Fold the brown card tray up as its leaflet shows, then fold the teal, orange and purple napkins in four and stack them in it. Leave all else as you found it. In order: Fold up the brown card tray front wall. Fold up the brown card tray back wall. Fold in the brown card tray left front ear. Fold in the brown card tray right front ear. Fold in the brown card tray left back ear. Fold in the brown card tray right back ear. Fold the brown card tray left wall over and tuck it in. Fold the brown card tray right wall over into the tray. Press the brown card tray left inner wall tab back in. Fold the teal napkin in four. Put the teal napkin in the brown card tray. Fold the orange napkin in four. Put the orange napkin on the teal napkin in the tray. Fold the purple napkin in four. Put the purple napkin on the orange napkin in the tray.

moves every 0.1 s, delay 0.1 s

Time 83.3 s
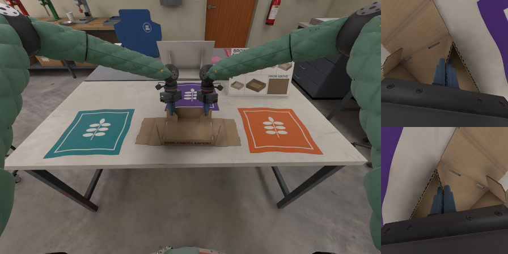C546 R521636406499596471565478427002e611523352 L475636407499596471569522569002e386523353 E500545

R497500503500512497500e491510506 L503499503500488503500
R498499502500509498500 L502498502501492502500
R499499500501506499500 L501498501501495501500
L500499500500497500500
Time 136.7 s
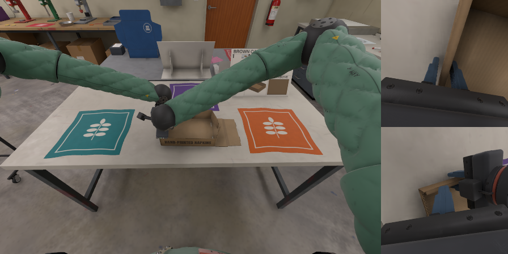C546 R465628372477581554502445584000e591532361 L465645388492600500600508497024e366531344 E500545

L502497499
L501497499500500499500
hold
hold
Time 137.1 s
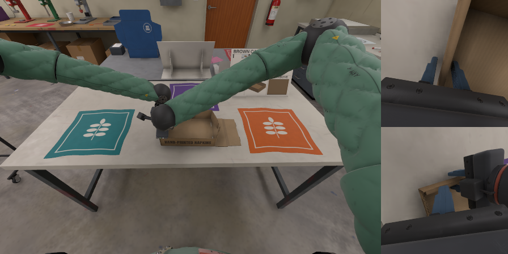C546 R465628372477581554502445584000e591532361 L465645388494600500600506497031e365531344 E500545

L501499499
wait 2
L504498499500500500510
L507497499500500500520
L508497498
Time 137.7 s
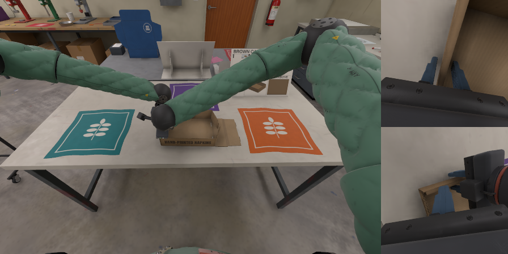C546 R466628372477581554502445584000e591532361 L466645388494600500600506497041e365532344 E500545

L508498498501500500510
L508498499
L507497499500500500500e510500506
Le506502504
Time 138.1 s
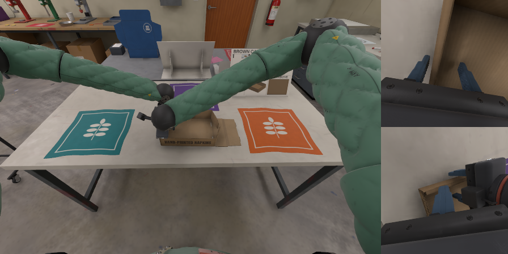C546 R465628372477581554502445584000e591532361 L469644388495600501600505497060e368531345 E500545

L502498499
hold
hold
hold
R519492498495505500510 L499499499500500499496
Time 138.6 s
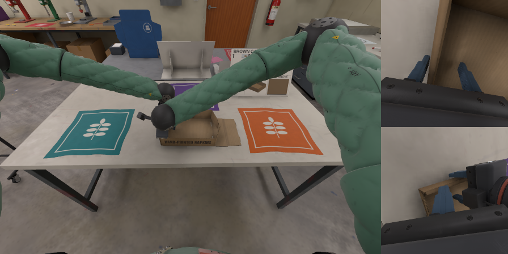C546 R465628372477581554502445584000e591532361 L470644388495600500600505497060e368530345 E500545

R537485496491510500500e533491489 L497498499
R545482496489511500500e540490486 L496498499500500499496
R542484496489511500508e538493486 L496498499500500498500
R539488500490513501500e536497486 L495499499500500498496
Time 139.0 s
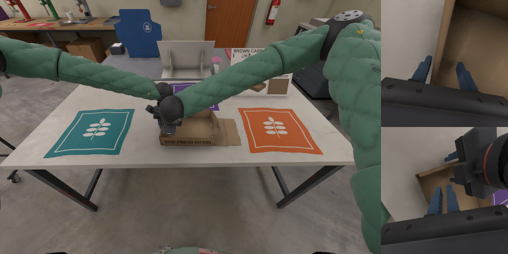C546 R480623371484588545514457589014e607527355 L468644388496600500600504497053e365531344 E500545

R535492503491514503504e533504486 L495500499
R533493506492515504500e534506486 L495499500500500499496
R533494506492516504503e533507486 L496498500500500498500
R532495506492515504500e530508486 L498498499500500499496
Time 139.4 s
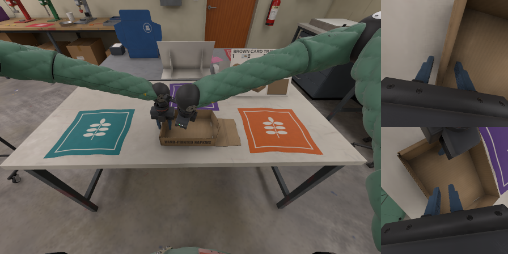C546 R495619373488592536535470589021e622527348 L466644388499600500600501497045e362532342 E500545

R533494506492515505504e533507483
R533494506492515505500 L501499499500500500496
R533494506492515504504
R531494506492515504500 L500498499500500500496
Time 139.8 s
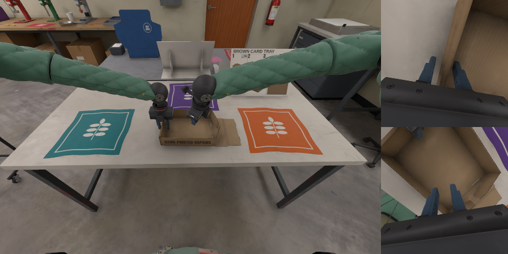C546 R507617375489595528554482582025e633529342 L465644388500600500600500497037e362532342 E500545

R532494506492515504504
R531494506492515504500e524506483 L500499499501500500496
R531494506492515504503e522505483
R530496505493515505500e523509482 L500499499500500500496
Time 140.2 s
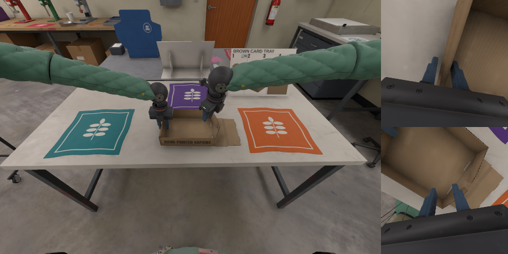C546 R521615378488597519572496569033e645531333 L465644388500600500600500497029e361532341 E500545

R529500505493515506503e522511482
R527505505493514506500 L500498499500500499496
R526510504492514507503
R524511503493514508500 L499499499500500499496
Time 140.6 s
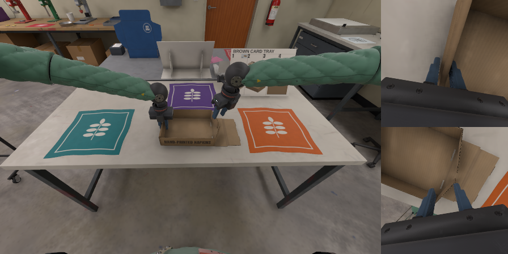C546 R534616381483598511586509551039e656535324 L465644388500600500600500497021e361532341 E500545

R525511504493514508500 L500499499500500498500
R526511504493514508500 L499499499500500497496
R525511503493514508505 L499499499500500497500
R524510504493513507500 L499499499500500498497
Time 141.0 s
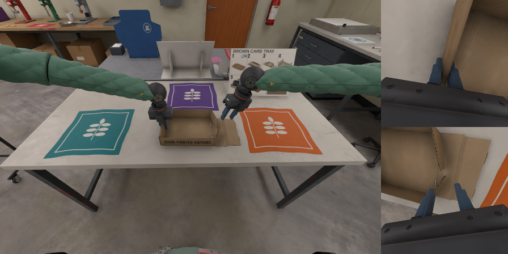C546 R546622383471595505593527526047e667544311 L464644388504600500600496497013e358534340 E500545

R523510504493513507503e510511487 L499498499500500498500
R524510505493514508500e510510486 L499498499500500498497
R524512504493513509500 L499499499500500498500
R517521502495508511500
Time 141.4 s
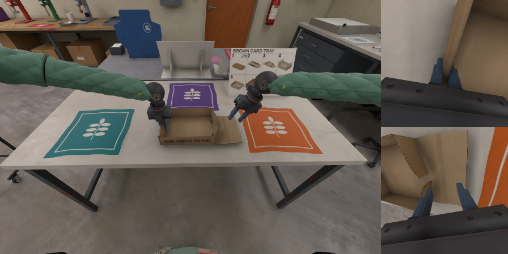C546 R557627385460592502592540504050e674548303 L465643388506600500600494497009e357534339 E500545

R509528500498504513500
R504520499500501509500
hold
hold
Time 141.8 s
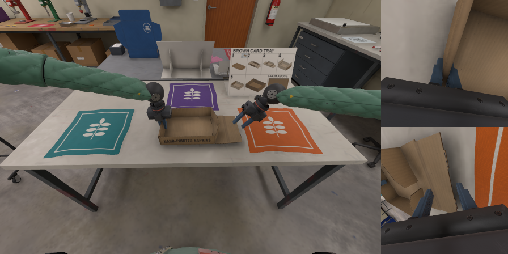C546 R561636386447585501585553497050e676555298 L464643389507600500600493497009e356534339 E500545

R498498499
hold
hold
R499498499 L499499499
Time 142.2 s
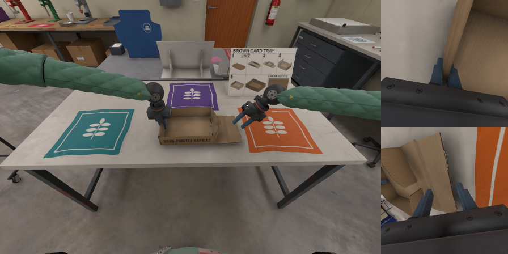C546 R561636386447585501585553498050e676555298 L464643389507600500600493497009e357534339 E500545

R498498499 L498499498
hold
R498498498
hold
hold
